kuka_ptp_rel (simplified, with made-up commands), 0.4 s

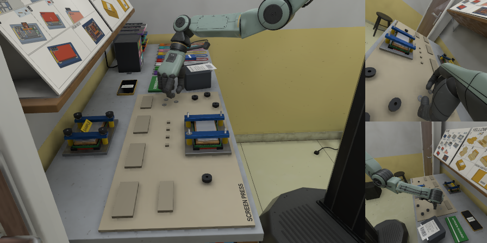R joints 50 35 49 38 -86 -94, 552 -360 36, 1 1 -100, 76 65 2, 11, tips 22 35 129, 23 78 131, 8 52 89, -13 49 79. Torso joints 731. Base. Camera 853 602 504, -28 -82 -50, -94 34 -3

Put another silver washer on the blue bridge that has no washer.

PTP_REL {A1 0.12, A2 0.20, A3 -0.62, A4 0.03, A5 0.24, A6 -0.34}
GRIP(10.5)
